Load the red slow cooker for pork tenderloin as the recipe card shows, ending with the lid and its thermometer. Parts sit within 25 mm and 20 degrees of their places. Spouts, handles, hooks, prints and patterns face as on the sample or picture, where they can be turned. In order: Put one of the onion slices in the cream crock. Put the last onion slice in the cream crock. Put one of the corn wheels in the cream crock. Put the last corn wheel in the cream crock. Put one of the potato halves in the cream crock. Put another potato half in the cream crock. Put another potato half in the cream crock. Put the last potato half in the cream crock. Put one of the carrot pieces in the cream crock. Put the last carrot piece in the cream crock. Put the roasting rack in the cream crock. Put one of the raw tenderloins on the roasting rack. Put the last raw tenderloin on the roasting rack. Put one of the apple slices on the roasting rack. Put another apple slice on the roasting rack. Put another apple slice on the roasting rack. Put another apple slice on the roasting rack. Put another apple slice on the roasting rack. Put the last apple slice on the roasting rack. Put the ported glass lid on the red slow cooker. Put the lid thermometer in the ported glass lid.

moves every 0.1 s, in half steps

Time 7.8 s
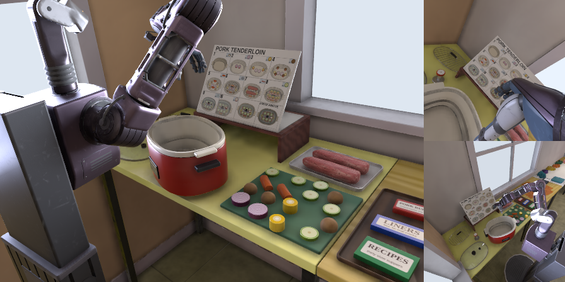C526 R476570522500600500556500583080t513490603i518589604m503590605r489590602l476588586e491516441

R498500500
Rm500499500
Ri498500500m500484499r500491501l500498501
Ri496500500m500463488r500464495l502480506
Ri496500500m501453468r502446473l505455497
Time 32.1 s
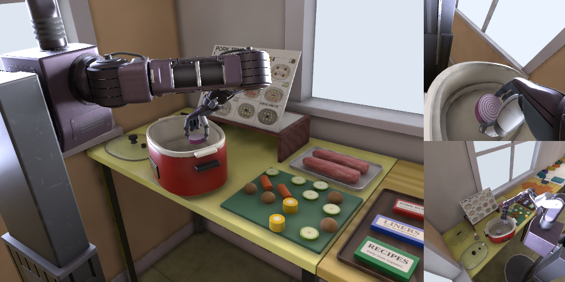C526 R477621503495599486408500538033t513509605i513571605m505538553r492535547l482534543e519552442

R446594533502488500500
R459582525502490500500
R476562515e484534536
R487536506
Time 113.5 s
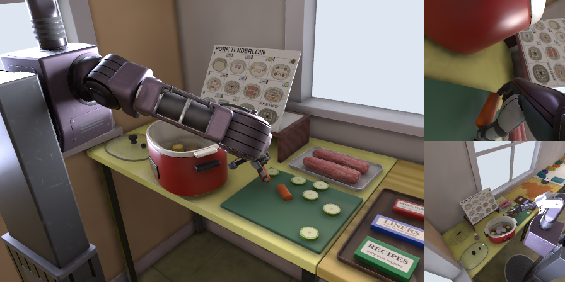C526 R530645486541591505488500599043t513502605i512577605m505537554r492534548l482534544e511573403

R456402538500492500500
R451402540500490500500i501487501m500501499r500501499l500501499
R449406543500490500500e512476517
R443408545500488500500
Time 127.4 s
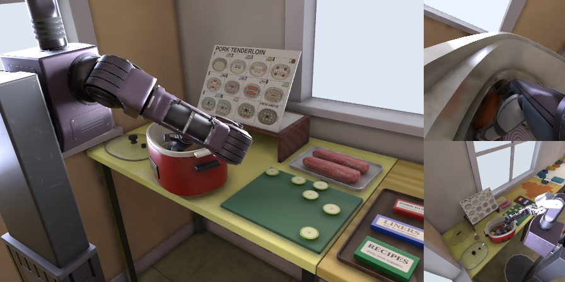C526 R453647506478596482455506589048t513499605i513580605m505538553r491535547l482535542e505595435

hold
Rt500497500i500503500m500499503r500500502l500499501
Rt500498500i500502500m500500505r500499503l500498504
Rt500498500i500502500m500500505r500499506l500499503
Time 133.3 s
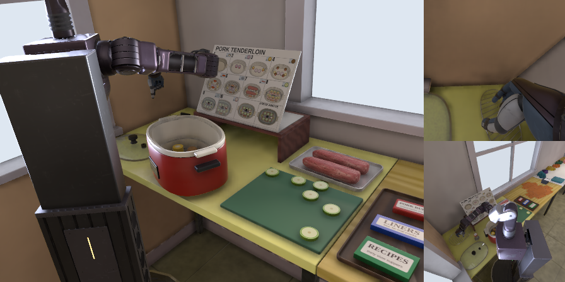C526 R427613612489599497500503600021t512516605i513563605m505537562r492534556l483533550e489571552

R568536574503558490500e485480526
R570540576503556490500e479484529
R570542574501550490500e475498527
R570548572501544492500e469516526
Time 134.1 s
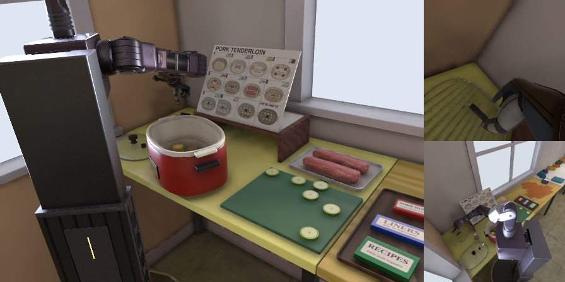C526 R453632639499600499555501584021t512516605i513563605m505537562r492534556l483533550e478573563

R518538518502510498500
R507524505502504498500
R500514502
hold
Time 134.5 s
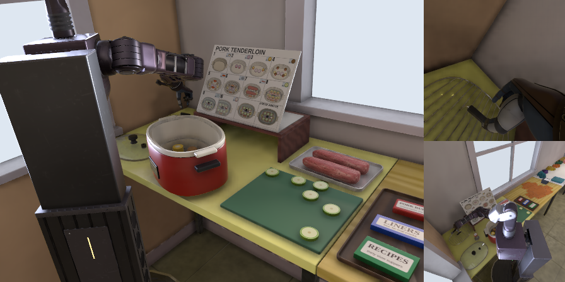C526 R455637641500600500557500582021t512516605i513563605m505537562r492534556l483533550e475575564

hold
hold
R498516496500502500500
R496532497
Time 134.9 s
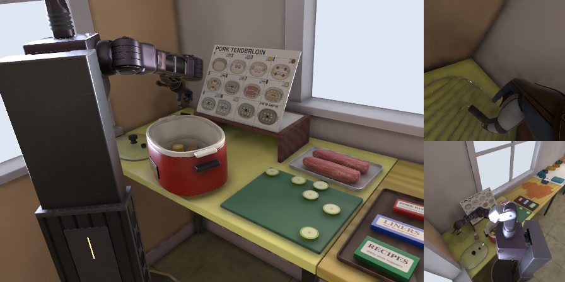C526 R455639641500600500558500582021t512516605i513563605m505537562r492534556l483533550e474576564

R496542497500502500500
R496538497500502500500t501506500i500495500
R498534496
R498528496t500505500i500495500
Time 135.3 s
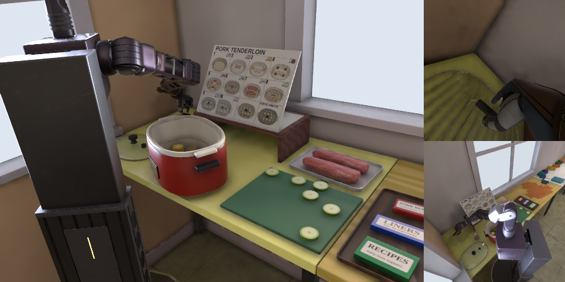C526 R454647641500600500559500581014t513521605i513559605m505537562r492534556l483533550e471580564

R500518498t500501500i500499500
Rt500507499i500493499m500500499r500500499
R498500498t500502500i500497500m500500501r500500499
Rt500506499i500494499m500500499
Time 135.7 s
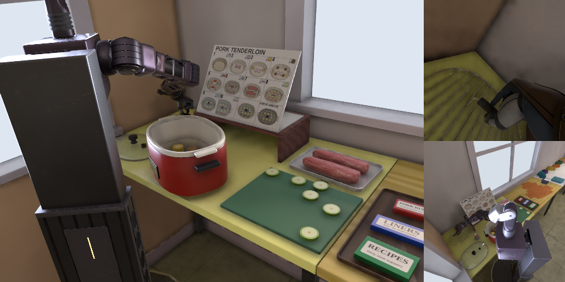C526 R454648640500600500559500581008t513525604i513555605m505537562r492534555l483533550e470581564

Rt500502500i500497500m500500501r500500501
Rt500503500i500496500
Rt500502501
Rt499503500i500497500
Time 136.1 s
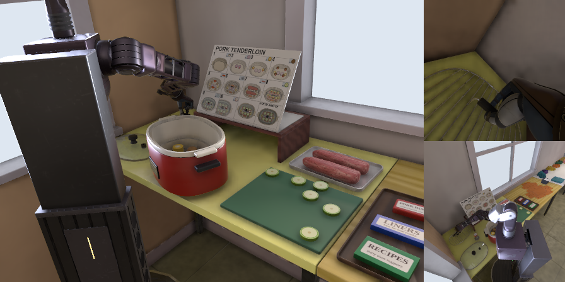C526 R454648640500600500559500581003t513528605i513551605m505537563r492534556l483533550e470581564

Rt500504500i501496500
Rt500503499i500498499
Rt501511497i501491497m500500498r500500498l500500499
Rt502518493i503483493m500500497l500500498
Rt503522491i504480491r500500497
Rm500500497l500500498
Rt502521491i504480491m500500497r500500498l500500498
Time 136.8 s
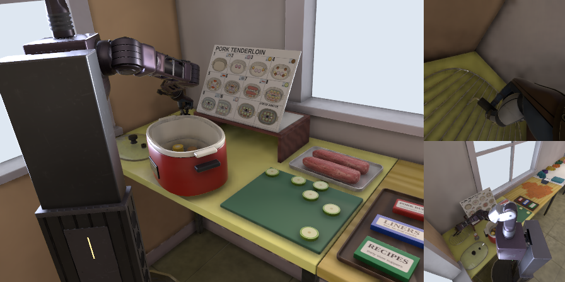C526 R454648640500600500559500581000t513530604i513549605m505537559r492534553l482533547e470581564

Rr500500498
Rm500500497r500500498l500500498
hold
Rm500500497r500500498l500501498
R498488496
R496470497500496500500m500500498r500500498l500501498
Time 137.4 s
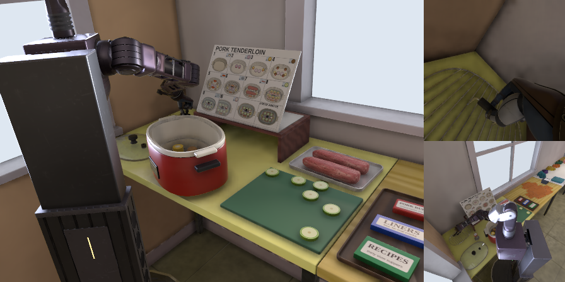C526 R454648640500600500559500581000t513530604i513549605m506537555r492534550l482534545e471581564

R491450493500490500500e526472497
R484438486500480500500e535464492
R471432477500466500500t503521491m500501499r500501499l500501499
R460428471500450500500
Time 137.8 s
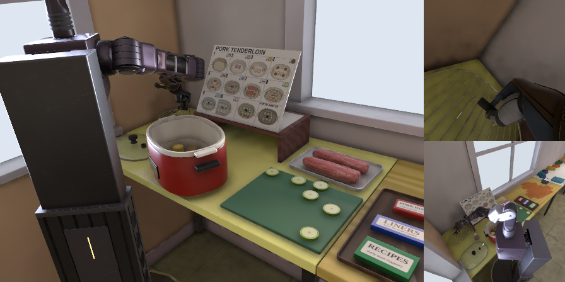C526 R452638638500600500548500588000t513530604i513549605m506537553r492534548l482535543e477575562

R451430464500438500500
R449434462500434500500
R448436458500434500500r499501499
R450434456500434500500
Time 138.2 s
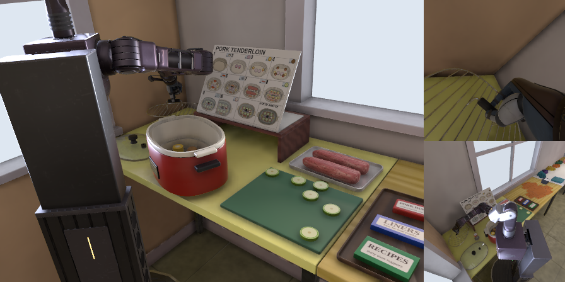C526 R442625631501600500507500600001t513530604i513549605m506538553r492535548l482535543e485569558

R449428450500432502500e533456478
R451422446500432502500e531452478
R452418440498434500500
R454412435498434500500
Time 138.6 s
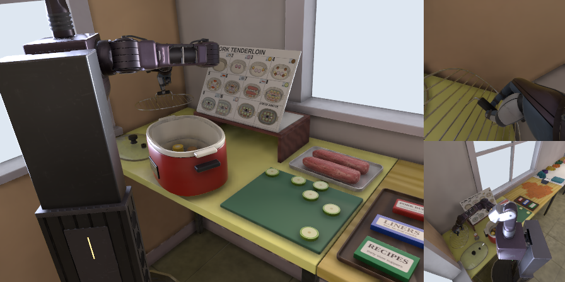C526 R433611621500600500463500593001t513530604i513549605m506538553r491535547l482535543e491560553

R455408433498434500500
R455404433500434500500
R454402435500432500500
R450400436500432502500
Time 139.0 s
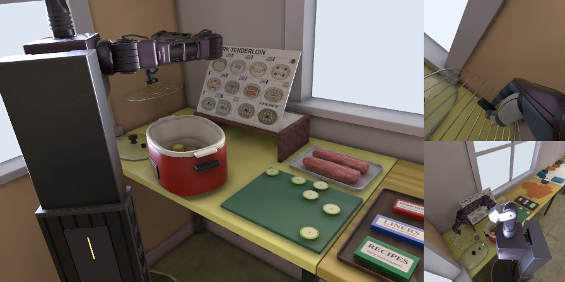C526 R425593608501600501427500569001t513530604i513549605m506538553r491535547l482535543e494553551

R450406440498434502500
R455414447498442500500
R463430458498454500500
R474452471498468500500
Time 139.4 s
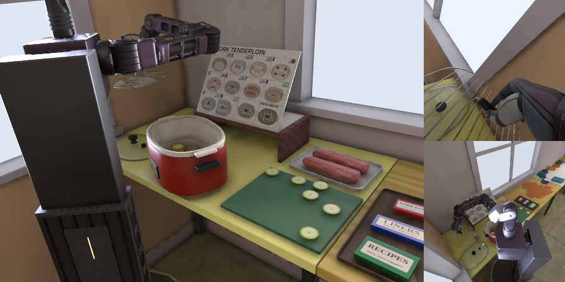C526 R417577598500600501407500536001t513530604i513549605m506538553r491535547l482535543e491548554

R484472484498480500500
hold
hold
hold
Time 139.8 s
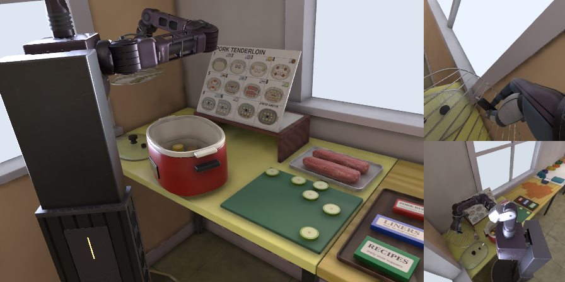C526 R415573596500600500404500527001t513530604i513549605m506538553r491535547l482535543e490547556

hold
B499498498
B496492491
B491483482
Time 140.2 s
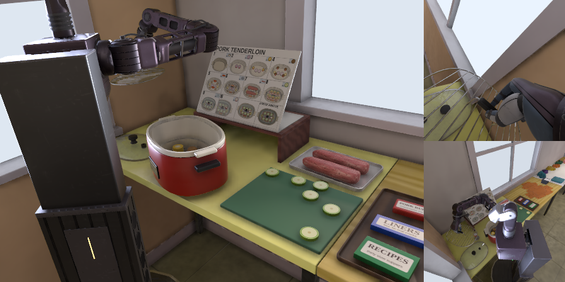C526 R417573596500600500404501528001t513530604i513549605m506538553r491535547l482535543e492547554

B486474472
B481465463
B476458455
B473452449
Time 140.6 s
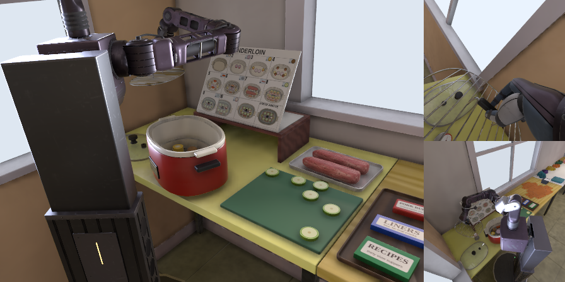C526 R443573585500600500408500538001t513530604i513549605m506538553r491535547l482535543e513547536

B470448444
B468446441
B467444438
B466442436
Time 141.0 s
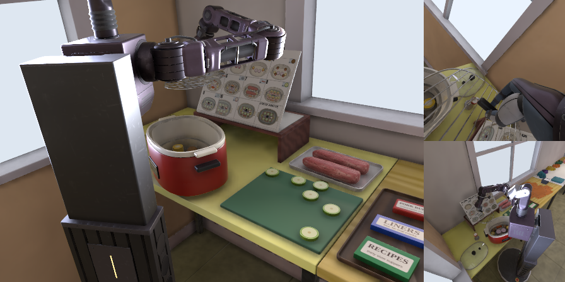C526 R482573562500600500416500554001t513530604i513549605m506538553r491535547l482535543e542547501

B467443438
B468445441
B470449444
B474455450
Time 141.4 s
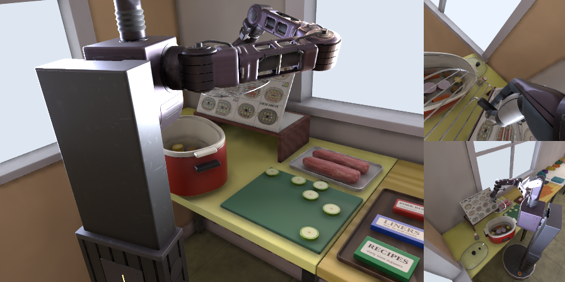C526 R518573530500600500426500568001t513530604i513549605m506538553r491535547l482535543e566547461

R490498503 B477460456
B482468465
B487475474
B492484483
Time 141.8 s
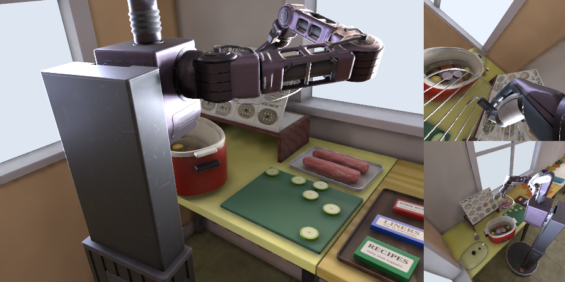C526 R535573510500600500434500575001t513530604i513549605m506538553r491535547l482535543e577547434

B496493493
hold
hold
hold
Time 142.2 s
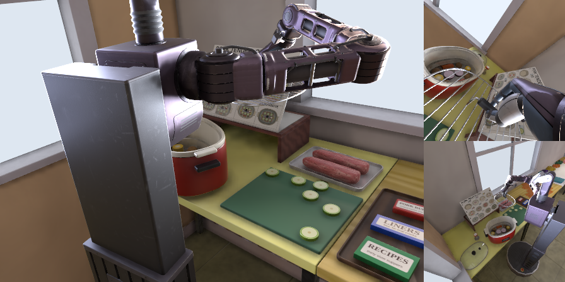C526 R538573506500600500435500576001t513530604i513549605m506538553r491535547l482535543e578547431

hold
hold
hold
hold
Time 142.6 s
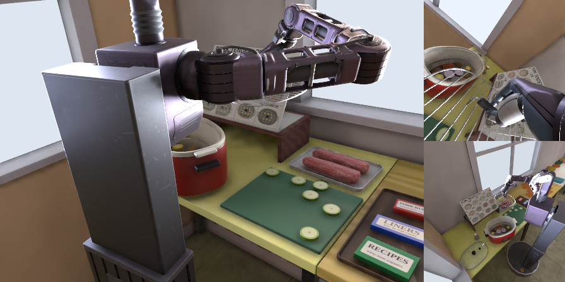C526 R539573506500600500435500576001t513530604i513549605m506538553r491535547l482535543e578547431

hold
hold
hold
R480504501500490500500
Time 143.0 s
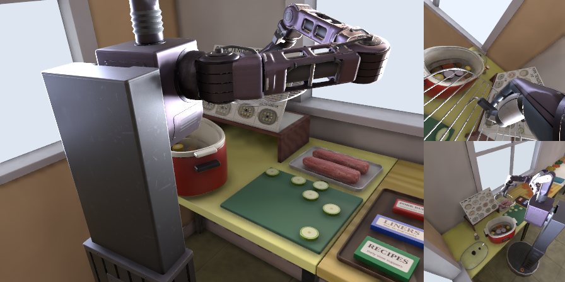C526 R539573506500600500435500576001t513530604i513549605m506538553r491535547l482535543e578547431

R456510504500478500500
R425518509500462500500
R403522512500450500500
R387526514500440500500
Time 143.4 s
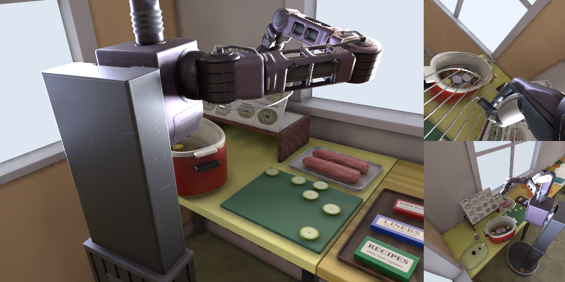C526 R527577507500600500420500560001t513530604i513549605m506538553r491535547l482535543e577549439

R381526513500438500500e471512592
R379526513500438500500e462496598
R381526513500438500500e454494599
R381530513500438500500e442504602
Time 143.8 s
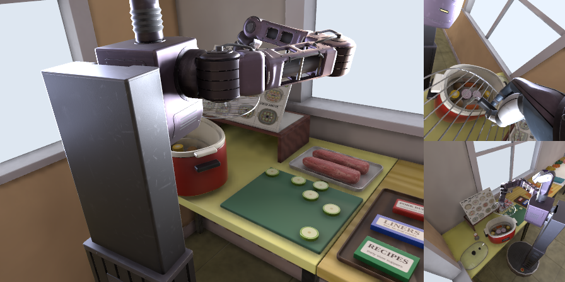C526 R504582510500600500402501522001t513530604i513549605m506538553r491535547l482535543e569550459

R383536513500438502500
R385540513500440502500e420506599
R389546512500442502500e416492589
R395554511502446500500e410500582
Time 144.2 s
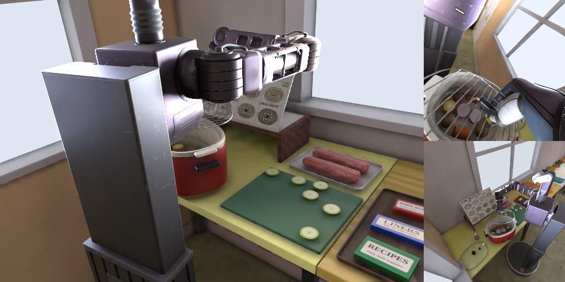C526 R481590513500600499402500480001t513530604i513549605m506538553r491535547l482535543e554551478

R406556510502452500500e414506567
R432550507500466500500e433506547
R462540503500480500500
R486524500
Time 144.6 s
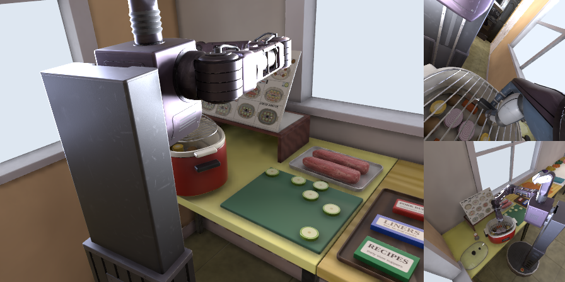C526 R468600515500600499410500456001t513530604i513549605m506538553r491535547l482535543e540553489

R494512499502496502500
hold
hold
hold
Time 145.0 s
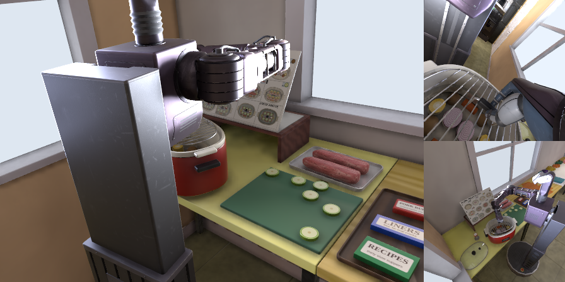C526 R467602515500600500411500455001t513530604i513549605m506538553r491535547l482535543e540554489

R496518499
R496538500
R496556500
R496562500
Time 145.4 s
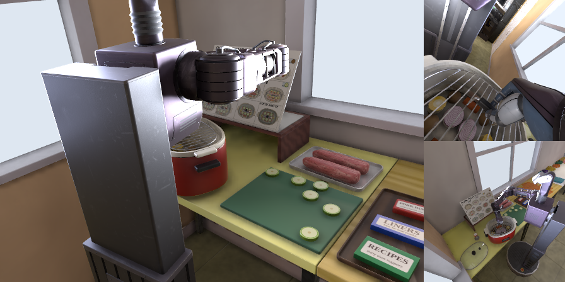C526 R467608515500600500411500455001t513530604i513549605m506538553r491535547l482535543e539558489

R496566499
R498566498e490534499
R498560498e490528499
R500550498
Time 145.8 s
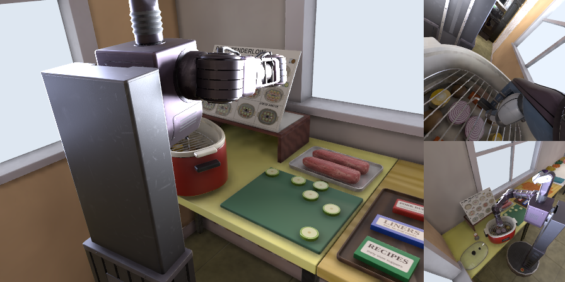C526 R467621515500600500411500455001t513530604i513549605m506538553r491535547l482535543e537565489

R498538498
R498528498t502516494i503484494r500501500
R498516498t501505498i501494498
Rt500499500i500501500r500499500
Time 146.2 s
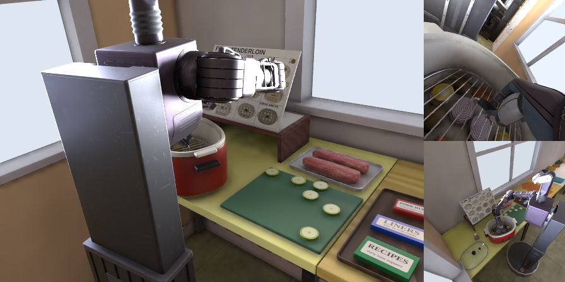C526 R466627515500600500411500455001t513530604i514550605m506538553r491536547l482535543e536569488

Rt500497500i499503500r500499500
Rt500495500i499505500
Rt500490500i500509500m500498503r500500503l500499503
Rt500492500i500506500m500499503r500499503
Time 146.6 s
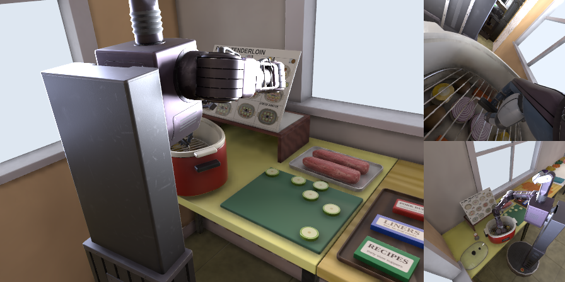C526 R467628515500600500411500455009t513524604i513555605m506537553r491535548l482535543e536569488

Rt500496500m500499506r500499506l501498505
Rm500500505l500499502
Rm500500505r500499503
Rm500500504r500500502l500500501
